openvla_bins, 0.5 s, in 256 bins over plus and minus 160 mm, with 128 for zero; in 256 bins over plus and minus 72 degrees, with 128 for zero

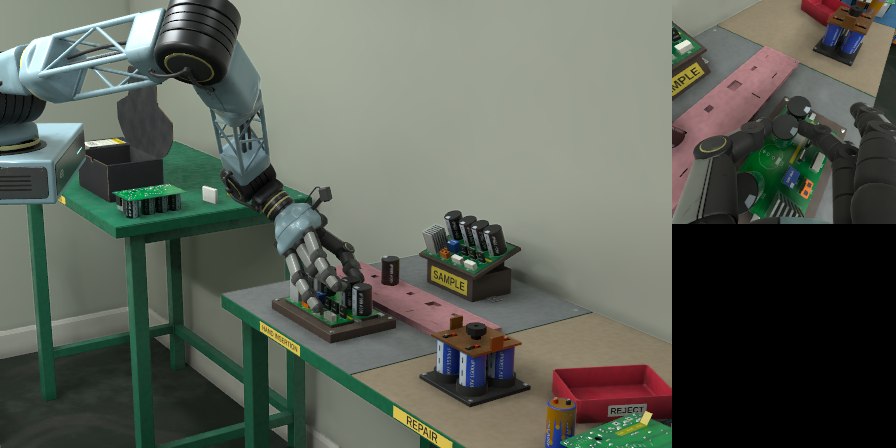R 22 102 2080, 69 71 -17, -46 24 -86, 29, tips 0 -26 175, 30 95 176, 0 27 177, -30 95 176. Base. Camera 748, 0 -96 -27

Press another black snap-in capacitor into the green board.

128 132 129 128 128 128 24 128 128 128 128 128 128 128 128 128 128 128 128 128 128 128
